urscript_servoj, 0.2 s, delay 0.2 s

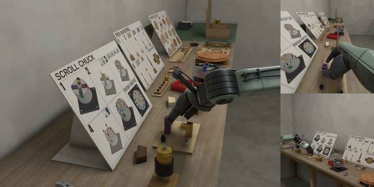R joints -1 17 68 -51 -76 138, 665 -169 70, 56 -26 -78, -42 -91 0, 18, tips 19 31 149, 20 82 150, 8 52 90, -14 48 80. Torso joints 785. Base. Camera 768 598 468, -1 -92 -38, -100 2 -2
servoj([-0.0183, 0.3021, 1.1878, -0.8938, -1.3348, 2.4035])
rq_move(216)
set_thumb([0.019, 0.031, 0.149])
set_index([0.020, 0.082, 0.150])
set_middle([0.008, 0.052, 0.090])
set_ring([-0.014, 0.048, 0.080])
set_torso([0.785])
set_base([0.000, 0.000, 0.0000])

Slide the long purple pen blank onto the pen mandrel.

servoj([-0.0131, 0.3220, 1.1361, -0.8988, -1.3103, 2.4253])
rq_move(217)
set_index([0.020, 0.081, 0.150])
set_middle([0.008, 0.052, 0.089])
set_ring([-0.014, 0.048, 0.079])
set_base([0.000, 0.000, -0.0001])
